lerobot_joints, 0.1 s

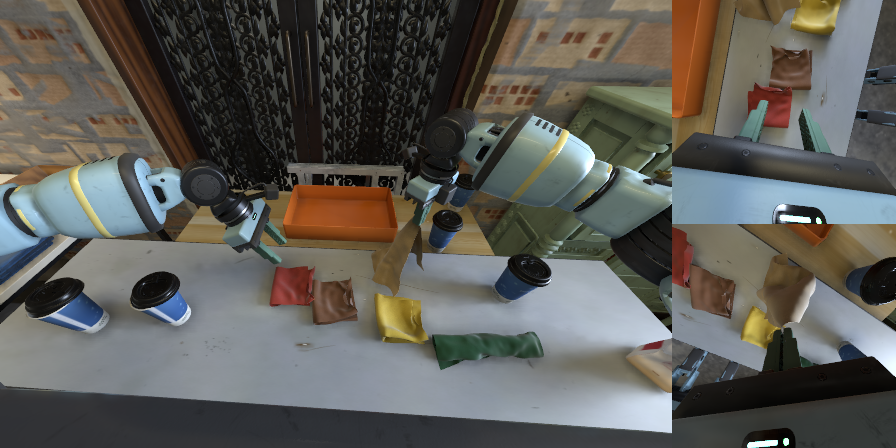R joints 106 30 -82 81 87 -95 9, 564 -176 255, 0 1 -100, 67 -74 0, 2. L joints 109 50 -96 106 103 -61 -39, 480 157 220, 2 -45 -89, -100 0 -2, 45. Torso joints 461. Base. Head 3 45. Camera 161 4 630, 71 4 -71, 5 -100 0
{"right_j1.pos": 106.4, "right_j2.pos": 30.4, "right_j3.pos": -82.3, "right_j4.pos": 81.4, "right_j5.pos": 86.5, "right_j6.pos": -95.3, "right_j7.pos": 8.6, "right_grip.pos": 2, "left_j1.pos": 108.9, "left_j2.pos": 50.0, "left_j3.pos": -96.3, "left_j4.pos": 106.2, "left_j5.pos": 102.8, "left_j6.pos": -61.2, "left_j7.pos": -38.8, "left_grip.pos": 41, "t1.pos": 460.5, "forward.pos": 0.0, "left.pos": 0.0, "turn_left.pos": 0.0, "pan.pos": 3.1, "tilt.pos": 45.0}

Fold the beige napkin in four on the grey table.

{"right_j1.pos": 109.7, "right_j2.pos": 28.9, "right_j3.pos": -80.6, "right_j4.pos": 79.8, "right_j5.pos": 88.5, "right_j6.pos": -99.0, "right_j7.pos": 0.7, "right_grip.pos": 4, "left_j1.pos": 106.3, "left_j2.pos": 52.3, "left_j3.pos": -94.0, "left_j4.pos": 105.5, "left_j5.pos": 107.7, "left_j6.pos": -57.2, "left_j7.pos": -44.5, "left_grip.pos": 41, "t1.pos": 459.8, "forward.pos": 0.0, "left.pos": 0.0, "turn_left.pos": 0.0, "pan.pos": 3.1, "tilt.pos": 45.0}
